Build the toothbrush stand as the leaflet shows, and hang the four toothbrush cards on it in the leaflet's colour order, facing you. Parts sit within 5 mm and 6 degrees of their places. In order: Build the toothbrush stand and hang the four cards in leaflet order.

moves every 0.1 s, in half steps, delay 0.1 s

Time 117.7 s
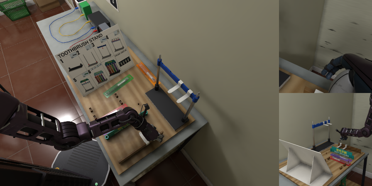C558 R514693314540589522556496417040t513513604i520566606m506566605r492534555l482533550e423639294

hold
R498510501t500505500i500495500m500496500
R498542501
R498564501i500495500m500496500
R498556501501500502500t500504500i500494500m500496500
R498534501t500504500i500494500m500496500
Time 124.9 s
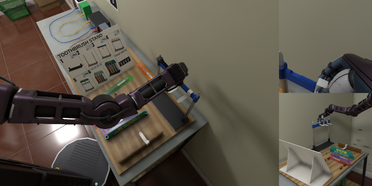C558 R531643370475589538582499557010t512527604i520550605m505551605r491536547l482535543e466604304

R497514499
R497508499
hold
hold
R497498499t501510497i499496499m500495499
R497496499t500504499i500498499m500498499
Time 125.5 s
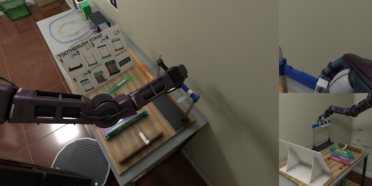C558 R531645370475589538582499557010t512527604i520550605m505551605r491536547l482535543e466604304

Rt500499500i500501500m500501500
R497492499t500497500i500503500m500503500
R494476499t500495500i500505500m500505500
R490460495502500496500t500486500i500514500m500514500r500500501l500499503
R469450482508500487500t501488500i500512500m500512500r500498505
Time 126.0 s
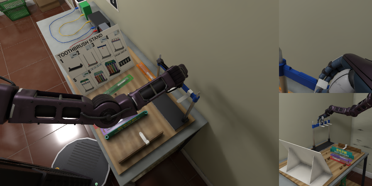C558 R531642370475589538582499557020t512523605i520555605m506555605r491536547l482535543e466604302

R447454466515500479500t501493500r500499504l501498505
R422472450519500471500l500500503
R412492443523502469500r500500502l500500502
R417508439519512474500l500500501
R436514442512524482500r500500502l500500501
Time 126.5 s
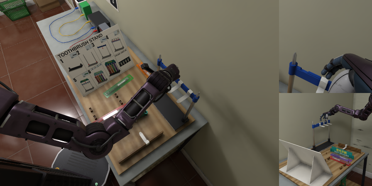C558 R517636361494587550581475554040t513513605i520565605m506566605r492534552l482534548e453618277

R456516450505534492500r500500502
R469516456501540497500l501500501
R477516460500544500500
R480516463498544501500r500500501
R480516465499542503500l500499501
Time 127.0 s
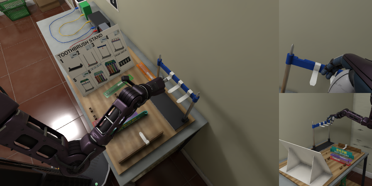C558 R509639349514585551591469527040t513513605i520565605m506566605r492534555l482533549e435631275

R480516465499542503500
R479516464498544501500
R479518464498544501500
R479522464498542504500e444522532
R480528463499542506500e454514518
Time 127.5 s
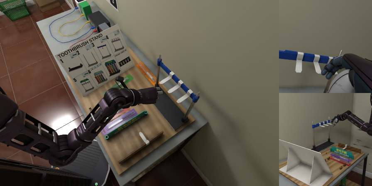C558 R505642340529585543595470495040t513513605i520566605m506566605r492534555l482532550e420639283

R483536459501542504500e462510508
R483542456501542504500e465508501
R484550453502542506500e471506492
R484556453504542507500e470504498
R487566451504542507500e464506511
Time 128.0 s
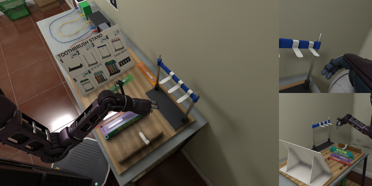C558 R502652329538587533589475462040t513513605i520566605m506566605r492534555l482532550e412641283

R488572448505540508500
R489582447507540510500
R490590444509540511500
R492598443509538511500
R493600445511536510500e491502515
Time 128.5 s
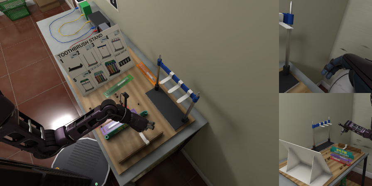C558 R500671316541588525573485434040t513513605i520566605m506566605r492534555l482532550e404642289

R493596449511530510500
R495584456510526508500
R497564466507518507500
R497546478504514507500
R497524488502508503500
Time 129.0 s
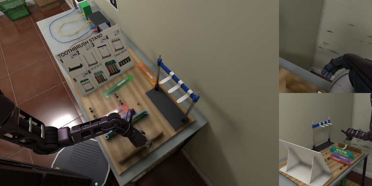C558 R499691305540589523558495419040t513513605i520566605m506566605r492534555l482532550e405642291

R498510497
hold
hold
R498498501
R498514501t500505500i500495500m500495500
R498544501
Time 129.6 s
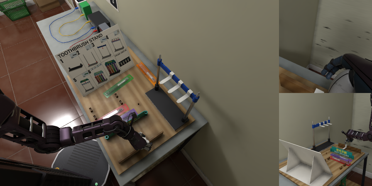C558 R499694304539589523556496417039t513513605i520565605m506566605r492534555l482532550e405642292

R498558501t500505500i500495500m500495500
R498548501t500505500i500496500m500495500
R498524501t500505500i500496500m500495500
R498510501t500505500i500496500m500495500
Rt500505500i500496500m500495500
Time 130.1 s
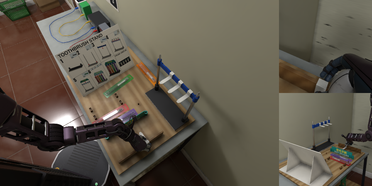C558 R499703304539589523556496418023t513521605i520558605m506557605r492534555l482532550e408642294

Rt500505500i500496500m500495500
R498498501t500505500i500496500m500495500
Rt499505500i500496500m500495500
Rt499502500i500495500m500499500
Rt500503499i499500500m500498499
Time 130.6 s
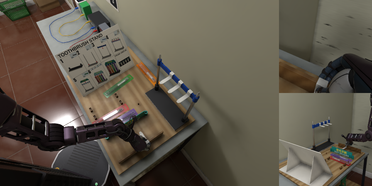C558 R499703304539589523556496417013t513527605i520552605m506552606r492534555l482532550e408642294

Rt501509497i499498499m499496498l500500499
Rt501514495i499495498m499493497r500500497l501500498
Rt501517494i499492497m499491496
Rl501500498
R498494501t501515495r500500498l501500498
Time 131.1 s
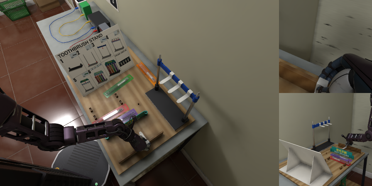C558 R499703304539589523556496417010t513529604i520552605m505551605r492534553l483532548e408642294

R498486501r500500498
R498474501i499493498r500500498l500500498
R498462501
R498462501r500500498l500500498
R498476501
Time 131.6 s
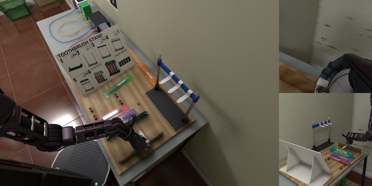C558 R499698304539589523556496417010t513528605i520552605m505551605r492534550l482533546e406642293

hold
Rr500501498l500501499
hold
R499496503
R500476507497496499500e501500490
R502452518496492498500
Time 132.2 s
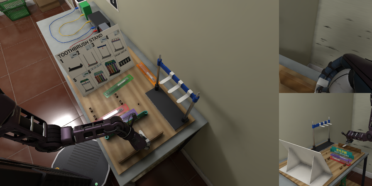C558 R499696304539589523556496418010t513528605i520552605m505551605r492535548l482534544e405642292

R507430536491480494500
R509420558488470489500
R513416571484464487500
R514416572484462487500e522496479
R514416572484462487500e548492452
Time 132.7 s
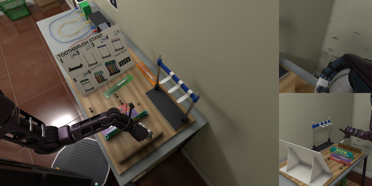C558 R501679315541588523571485431010t513528605i520552605m505551605r492535548l482534544e406642290

R514416572484460487500e567484437
R514420572485460488500e569482452
R514422572487458492500e565482475
R514424577488458493500e563482490
R515426578491456497500e569478496
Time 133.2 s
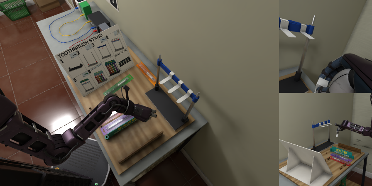C558 R505660332541587525587471460010t513528605i520552605m505551605r492535548l482534544e421638282

R519432576493456500500e574474500
R520438575497456502500e578470502
R521444572499456506500e579464504
R520450571499456510500e580458505
R520456568502458513500e578454509
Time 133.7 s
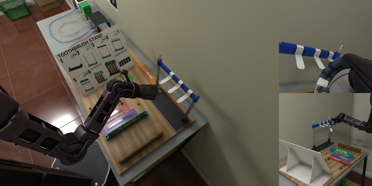C558 R509645350529589534595471494010t513528605i520552605m505551605r492535548l482534544e438631282

R521462565503460515500
R523466564504460517500
R522468562505460518500
R522468562505460518500
R522468562505460518500
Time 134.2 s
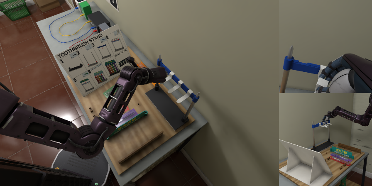C558 R514637366505591541595483526010t513528605i520552605m505551605r492535548l482534544e455619287

R522468562505462518500
R523470561504464517500
R523482554504470514500
R522494545503476512500
R519512533503484508500
